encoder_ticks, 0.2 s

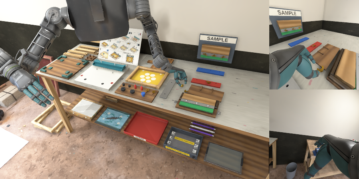R joints 43 36 -16 94 76 -71 0, 630 -201 429, 9 51 -86, 84 43 34, 96, tips 15 -12 123, 21 106 124, 4 106 125, -13 107 122. L joints -56 14 10 128 -34 -67 142, 202 478 54, 53 20 -83, 36 -93 0, 16, tips 15 -25 124, 15 -69 126, 7 -44 74, -10 -40 66. Torso joints 516. Base. Camera 1230 104 869, -79 3 -62, 11 99 -9
2543,2455,1867,3118,2908,1245,2053,96,15,-12,123,21,106,124,4,106,125,-13,107,122,1413,2204,2166,3500,1656,1283,3659,16,15,-25,124,15,-69,126,7,-44,74,-10,-40,66,516,0,0,2048

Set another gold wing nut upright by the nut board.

2545,2455,1867,3116,2908,1245,2052,96,15,-12,123,21,106,124,4,106,125,-13,107,122,1473,2201,2160,3451,1652,1274,3658,10,15,-29,124,15,-63,126,6,-44,75,-10,-40,66,516,0,0,2048
